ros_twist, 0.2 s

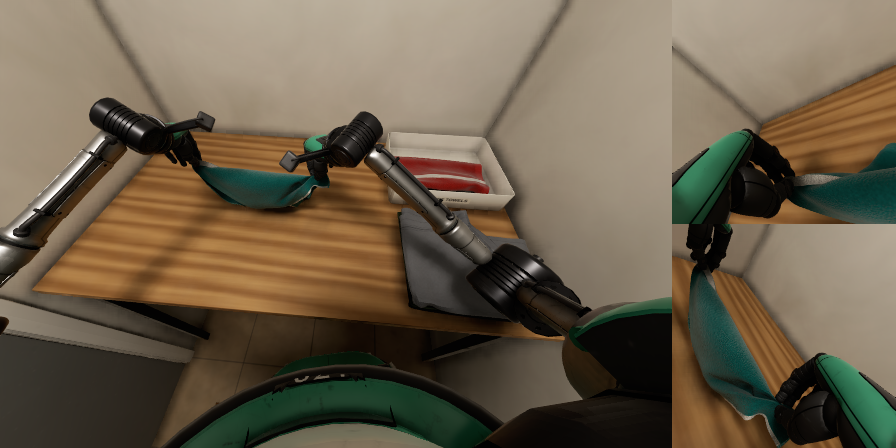R 531 -15 158, 17 7 -98, 93 33 18, 2, tips 14 44 122, 19 61 125, 4 61 126, -13 55 122, -28 55 109. L 606 280 165, 18 5 -98, -96 -22 -18, 0, tips 15 -46 122, 21 -59 126, 5 -55 125, -13 -50 121, -28 -52 109. Base. Head -7 49. Camera 114 -9 526, 59 -8 -81, -12 -99 1

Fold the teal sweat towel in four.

right_twist: {linear: {x: 0.014, y: -0.058, z: 0.116}, angular: {x: 0.07, y: -0.16, z: -0.19}}
right_gripper: {position: 0.000}
right_thumb: {thumb_x: 0.000, thumb_y: 0.000, thumb_z: 0.000}
right_index: {index_x: 0.000, index_y: 0.000, index_z: 0.000}
right_middle: {middle_x: 0.000, middle_y: 0.000, middle_z: 0.000}
right_ring: {ring_x: 0.000, ring_y: 0.000, ring_z: 0.000}
right_little: {little_x: 0.000, little_y: 0.000, little_z: 0.000}
left_twist: {linear: {x: 0.068, y: -0.066, z: 0.112}, angular: {x: 0.03, y: -0.17, z: -0.15}}
left_gripper: {position: 0.000}
left_thumb: {thumb_x: 0.000, thumb_y: 0.000, thumb_z: 0.000}
left_index: {index_x: 0.000, index_y: 0.000, index_z: 0.000}
left_middle: {middle_x: 0.000, middle_y: 0.000, middle_z: 0.000}
left_ring: {ring_x: 0.000, ring_y: 0.000, ring_z: 0.000}
left_little: {little_x: 0.000, little_y: 0.000, little_z: 0.000}
cmd_vel: {linear: {x: 0.000, y: 0.000}, angular: {z: 0.00}}
head: {pan: 0.00, tilt: 0.00}
